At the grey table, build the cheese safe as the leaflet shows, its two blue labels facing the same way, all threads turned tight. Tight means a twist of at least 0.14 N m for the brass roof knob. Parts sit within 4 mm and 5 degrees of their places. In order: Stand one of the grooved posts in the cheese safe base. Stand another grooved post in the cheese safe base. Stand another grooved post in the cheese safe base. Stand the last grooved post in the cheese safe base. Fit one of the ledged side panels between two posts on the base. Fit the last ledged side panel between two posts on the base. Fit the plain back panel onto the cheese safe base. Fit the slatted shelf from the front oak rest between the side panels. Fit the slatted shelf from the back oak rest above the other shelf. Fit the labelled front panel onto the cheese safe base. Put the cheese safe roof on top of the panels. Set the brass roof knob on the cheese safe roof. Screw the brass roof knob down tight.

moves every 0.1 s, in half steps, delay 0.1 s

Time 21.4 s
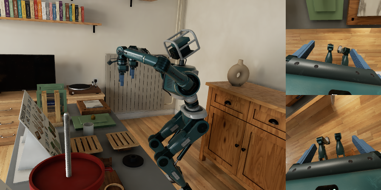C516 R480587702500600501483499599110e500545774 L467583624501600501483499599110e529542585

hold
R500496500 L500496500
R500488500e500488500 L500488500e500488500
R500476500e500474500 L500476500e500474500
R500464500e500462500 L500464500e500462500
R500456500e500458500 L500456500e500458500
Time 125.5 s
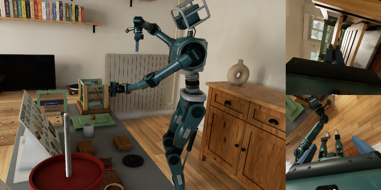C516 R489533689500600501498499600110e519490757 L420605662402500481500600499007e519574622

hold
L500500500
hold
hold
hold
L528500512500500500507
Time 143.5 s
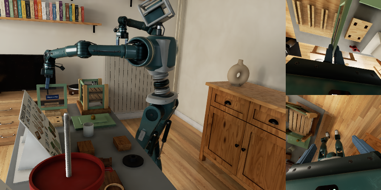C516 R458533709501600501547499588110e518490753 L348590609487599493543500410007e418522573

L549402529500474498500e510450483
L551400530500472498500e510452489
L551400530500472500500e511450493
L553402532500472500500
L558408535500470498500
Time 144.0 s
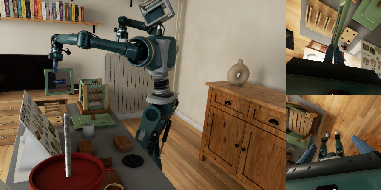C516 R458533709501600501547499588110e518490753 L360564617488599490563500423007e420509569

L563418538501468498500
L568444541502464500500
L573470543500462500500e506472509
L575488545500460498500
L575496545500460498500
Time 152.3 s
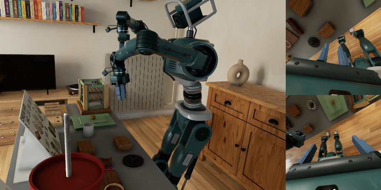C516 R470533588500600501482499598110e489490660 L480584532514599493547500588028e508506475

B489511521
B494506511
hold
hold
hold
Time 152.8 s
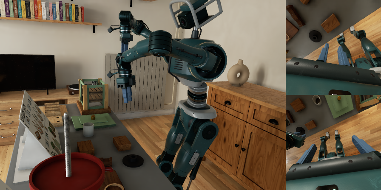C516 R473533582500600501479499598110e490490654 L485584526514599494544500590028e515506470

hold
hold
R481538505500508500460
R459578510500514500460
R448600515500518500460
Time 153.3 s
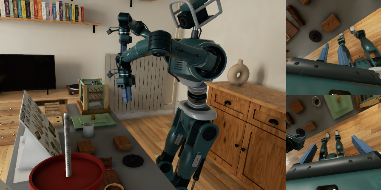C516 R469541583500600501483499599098e488494655 L485584526514599493544500590028e515506470

R448600513500518500460e485542508
R450600513500518500461e487538505
R450598513500518500500
R448598515500518500500
R448600515500518502500
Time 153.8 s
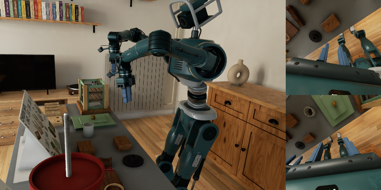C516 R456567586501600501500499600053e484506656 L485584526514599493544500590028e515506470

R448600513499518502500
R449598511499518502500
R450598513500518500500
R448600513500518500500e486544479
R448600513500518502500
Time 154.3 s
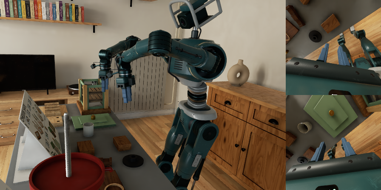C516 R442594590501600501516499599050e480519652 L485584526514599493544500590028e515506470

R450598513500518502500
R450598513498518500500
R448598513498518500500
R450596513500518502500
R455586511500516502500
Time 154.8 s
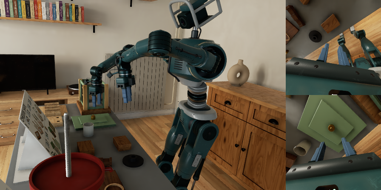C516 R429620593501600501532499595050e477534642 L485584526514599493544500590028e515506470

R472552505500510502500
hold
R498498499
hold
R500500500498500500492
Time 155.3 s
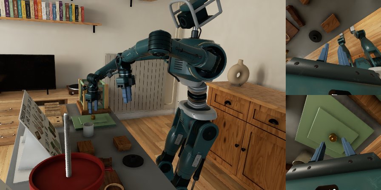C516 R426626594500600501536499593050e477539639 L485584526514599493544500590028e515506470

hold
R500500500500500500500
hold
R500504498
R500524498
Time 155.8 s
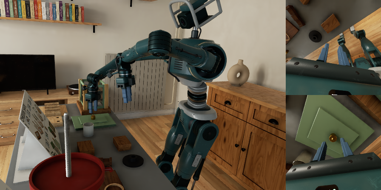C516 R426627594500600501536499593042e477539639 L485584526514599493544500590028e515506470

R498546499
R498556500
R500552500
R500532500
R500512500
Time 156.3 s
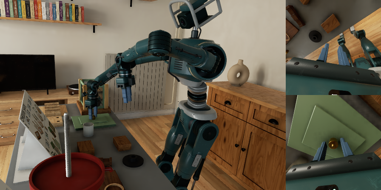C516 R426638594500600501536499593042e478547634 L485584526514599493544500590028e515506470

hold
R500500500498500500460
R500500500498500500460
R500500500500500500461
hold
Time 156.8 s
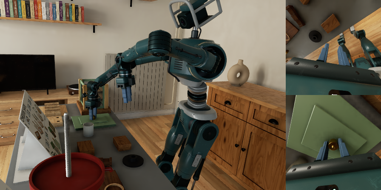C516 R426639594500600500536500593027e478547634 L485584526514599493544500590028e515506470

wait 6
R498500500
hold
hold
hold
R500470500
R500438500
R497408503
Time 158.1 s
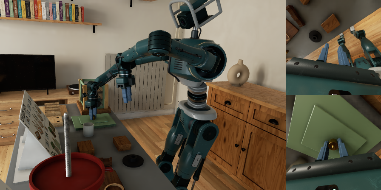C516 R425635594500600500536500593027e477543636 L484584526514599493544500590028e515506470

R499394504500502500500e495434536
R500386506500504500500e499428537
R500386506500504500500e502434532
R500386506498504500500e505438528 Le500498500
R498388507498506500500
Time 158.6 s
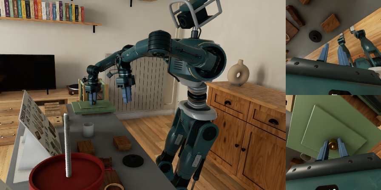C516 R425608596500600500539500592027e477526645 L484584526514599494544500590028e515506470

R499388511500506500500
R497394513500508500500
R494416526500518500500
R492444541500528498500
R490472550500534498500
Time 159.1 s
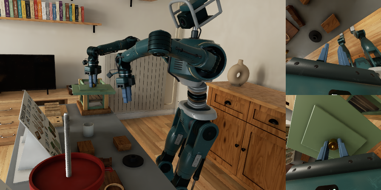C516 R424583600499600500549500587027e480516651 L485584526514599494544500590028e515506470

R489488552500538500500
R489496552500538500500
R487498555500538500500
R489498554500536500500
R489498554500536500500
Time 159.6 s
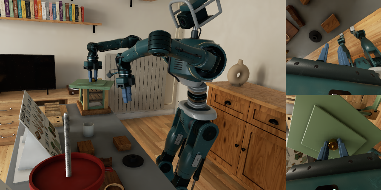C516 R421580614500600500575500566027e483516658 L485584526514599494544500590028e515506470

R489496552500536500500
R489496552500538500500e508492515
R489498554500538500500
R487496555500536500500
R489498552500536500500
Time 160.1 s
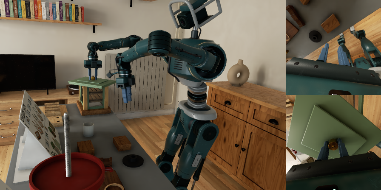C516 R418580629500600500593500537027e485515663 L485584526514599494544500590028e515506470

R489498554500538500500
R489498554500538500500
R489496552500536500500
R489496552502536500500
R489496554502538500500
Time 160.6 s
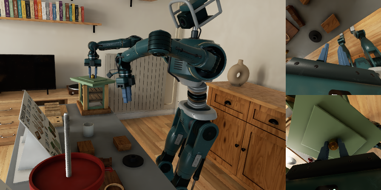C516 R414580643500600500600500503027e486516665 L485584526514599493544500590028e515506470

R489498554500538500500
R489498554500536500500
R490498550500534500500
R490496544500532500500
R493496529500520500500
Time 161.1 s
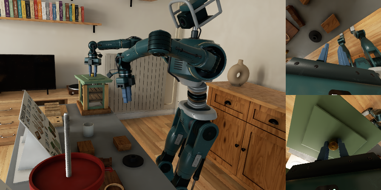C516 R412580657500600500595500470027e486518665 L484584526514599493544500590028e515506470

hold
hold
hold
hold
R502498500500502500500
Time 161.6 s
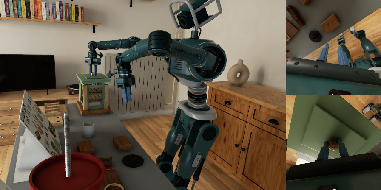C516 R411580659500600500594500465027e486518664 L485584526514599493544500590028e515506470

R502504500
R502514500
R502520500502502501500
R501518498
R500512498500500500500
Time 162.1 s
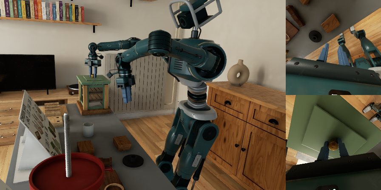C516 R411584659500600501593501463027e486520665 L484584526514599493544500590028e515506470

R500510500
R500510500
R502510500
R500508500
R500502500
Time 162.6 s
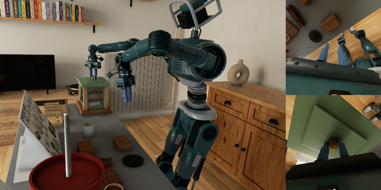C516 R411587659500600501593500463027e486521665 L485584526514599493544500590028e515506470

hold
hold
hold
R500502500500500500511
hold
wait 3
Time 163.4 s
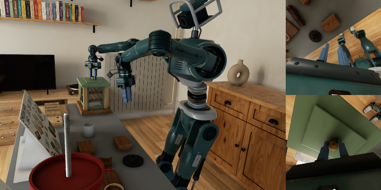C516 R411587659500600501593500463032e485522665 L485584526514599493544500590028e515506470

hold
hold
hold
R500470500500500500506 L511514460500502502528
R500442500 L521528418502504501500
R501430498 L525536397503504503500
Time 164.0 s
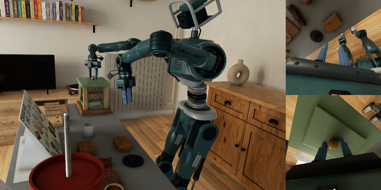C516 R411582659500600501593500463044e486519665 L486587518513599494545500589042e520508464

R501440498 L525536397503504503500e565518432
R500464502 L524536401e569516437
L523534403500504502500e570520443
L524534401501504504500e572524449
L526536399503504503500
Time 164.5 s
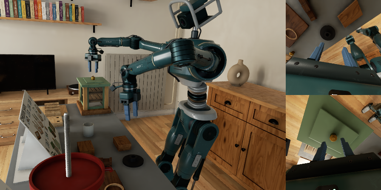C516 R411573659500600501593500463044e486516665 L493596492510599496548499588056e538513447

L524536399503504503500e578538458
L524536401500504502500e576538464
L524534401500504502500e573528471
L524534401501504504500e569524478
L524536399501504504500e564526484
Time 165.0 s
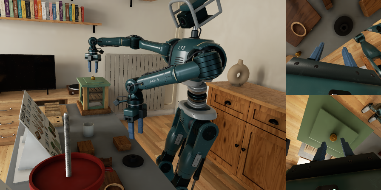C516 R411573659500600501593500463044e486515665 L500605466507600498551498586056e558521438

L524536399501504504500e559526487
L523534401501504504500
L524534401
L524534399500504502500
L524534399501504504500
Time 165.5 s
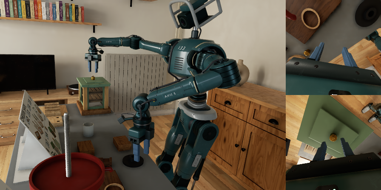C516 R411573659500600501593500463044e486516665 L506615439505600499554498584056e570527436

L524534401501504504500
L524536401501504504500
L522536400501504504500
L524536399501504504500
L524534399499504504500e476512502
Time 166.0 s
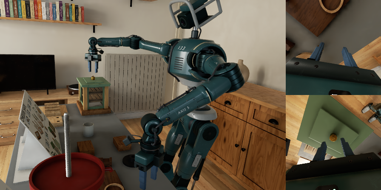C516 R411573659500600501593500463044e486516665 L513624413501600501557499582056e571530436

L522532408499504502500
L512518441
L507508478500502500500
hold
hold
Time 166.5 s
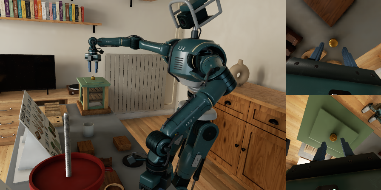C516 R411573659500600501593500463044e486516665 L516629400500600501559499581056e566533437

hold
hold
L499500502
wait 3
L500500500500500500492
hold
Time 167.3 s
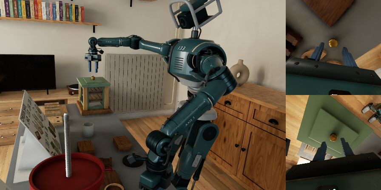C516 R411573659500600501593500463044e486516665 L516629400500600501559499581056e566533437

hold
hold
L500514500
L501538498
L501554498
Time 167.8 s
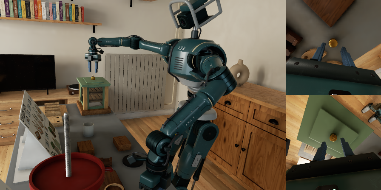C516 R411573659500600501593500463044e486516665 L516631400500600501559499581048e565534437

L500558498
L500544500
L500522500
hold
L500500500
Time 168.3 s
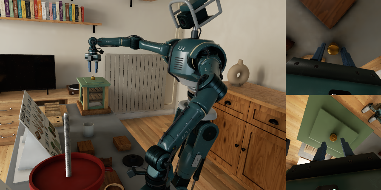C516 R411573659500600501593500463044e486516665 L516641400500600501559499581048e560540439

L500500500498500500460
L502500500498500500460
L502500500500500500460
L500500500500500500465
hold
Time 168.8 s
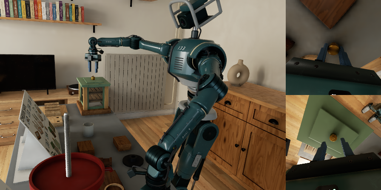C516 R411573659500600501593500463044e486516665 L516641400500600500559500581032e560540439

hold
hold
hold
L500472500
L500442500
L500414500e540452486
